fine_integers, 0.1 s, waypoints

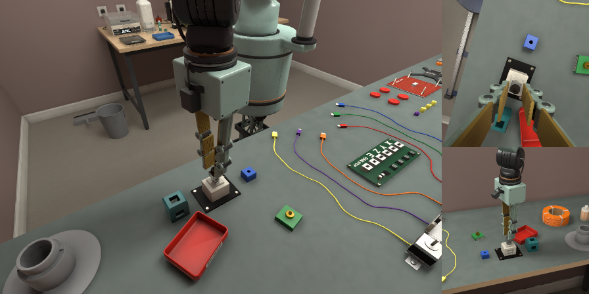R 520 437 115, 0 0 -100, -19 98 0, 29. Camera 718 767 487, -42 -64 -64, -83 56 -1
51954,43729,11451,-2927,31247,-71,2894

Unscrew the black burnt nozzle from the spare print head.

51946,43701,11499,4939,30988,-11,2897
